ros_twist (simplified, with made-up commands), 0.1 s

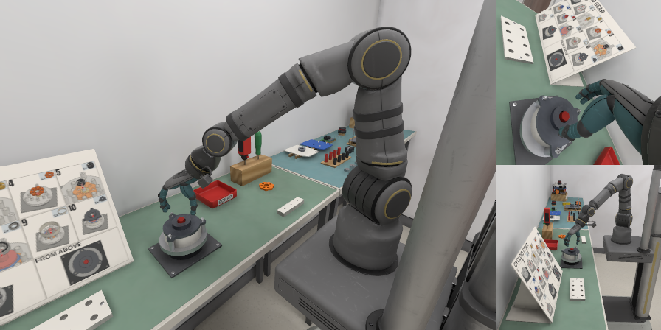R 405 282 126, 4 2 -100, 81 59 5, 59, tips 13 4 104, 18 75 105, 3 75 105. Base. Camera -71 489 453, 67 -63 -39, -69 -73 -1

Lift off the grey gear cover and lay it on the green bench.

twist: {linear: {x: 0.000, y: -0.001, z: -0.073}, angular: {x: 0.00, y: 0.00, z: 0.00}}
gripper: {position: 0.059}
thumb: {thumb_x: 0.000, thumb_y: 0.000, thumb_z: 0.000}
index: {index_x: 0.000, index_y: 0.000, index_z: 0.000}
middle: {middle_x: 0.000, middle_y: 0.000, middle_z: 0.000}
cmd_vel: {linear: {x: 0.000, y: 0.000}, angular: {z: 0.00}}
